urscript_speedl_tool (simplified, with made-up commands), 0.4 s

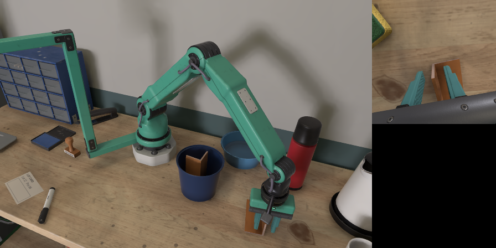R 237 676 492, 0 100 0, -97 0 23, 36. Camera 712, 1 55 83, 100 -1 0

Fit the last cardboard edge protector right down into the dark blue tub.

speedl(in_tool([0.000, 0.000, 0.000, 0.00, 0.00, 0.00]), a=5)
rq_move(254)
